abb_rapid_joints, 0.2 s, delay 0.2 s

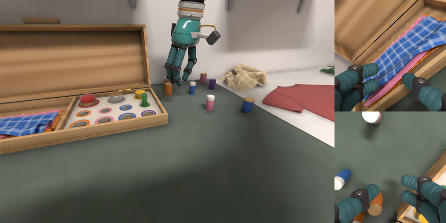R joints 80 65 -52 99 78 -87 -68, 546 -242 84, 11 4 -99, -46 89 -1, 28, tips 0 -23 145, 12 22 147, -12 22 147. L joints 14 3 8 139 11 -69 39, 485 243 84, 88 -10 -47, -41 -66 -63, 29, tips 0 24 145, 12 -23 147, -12 -23 147. Torso joints 415. Base. Head -24 30. Camera 183 -37 210, 79 -35 -50, -41 -91 0
T_ROB_R: MoveAbsJ [79.7,65.1,-52.1,98.7,78.5,-87.3,-67.9], vmax, fine, tool0;
T_ROB_R: g_MoveTo 27.9;
T_ROB_R: Set_thumb [0.0,-23.3,145.3];
T_ROB_R: Set_index [11.5,21.9,146.7];
T_ROB_R: Set_middle [-11.5,21.5,146.9];
T_ROB_L: MoveAbsJ [14.4,3.4,8.3,139.2,11.1,-69.2,39.1], vmax, fine, tool0;
T_ROB_L: g_MoveTo 29.2;
T_ROB_L: Set_thumb [0.0,23.7,145.4];
T_ROB_L: Set_index [11.5,-22.6,146.6];
T_ROB_L: Set_middle [-11.5,-22.6,146.7];
Set_torso [415.2];
Set_base [0.0,0.0,0.0];
Set_head [-23.9,30.0];

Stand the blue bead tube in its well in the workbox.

T_ROB_R: MoveAbsJ [80.5,67.3,-52.1,88.2,81.9,-85.2,-87.0], vmax, fine, tool0;
T_ROB_R: g_MoveTo 27.8;
T_ROB_R: Set_thumb [0.0,-23.4,145.3];
T_ROB_R: Set_index [11.5,22.0,146.6];
T_ROB_R: Set_middle [-11.5,21.6,146.8];
T_ROB_L: MoveAbsJ [14.6,3.4,8.3,139.4,11.0,-69.4,39.2], vmax, fine, tool0;
T_ROB_L: g_MoveTo 29.8;
T_ROB_L: Set_thumb [0.0,23.8,145.4];
T_ROB_L: Set_index [11.5,-23.5,146.8];
T_ROB_L: Set_middle [-11.5,-22.9,146.2];
Set_base [0.2,-0.1,0.0];
